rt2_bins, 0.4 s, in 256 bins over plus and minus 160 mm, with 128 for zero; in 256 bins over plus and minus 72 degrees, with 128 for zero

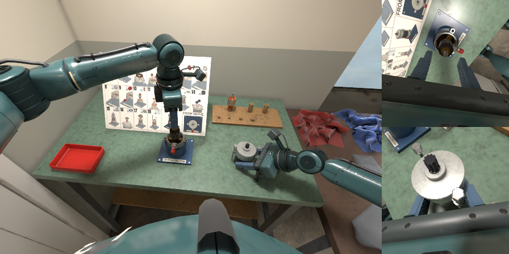R 483 -137 875, 39 68 -62, 87 -50 0, 56. L 509 105 1019, 0 1 -100, -97 -26 0, 50. Base. Head 6 46. Camera 110 9 1398, 69 7 -72, 11 -99 0

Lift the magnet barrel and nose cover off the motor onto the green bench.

0 129 128 128 128 128 128 98 128 127 119 128 128 128 178 128 128 128 128 128
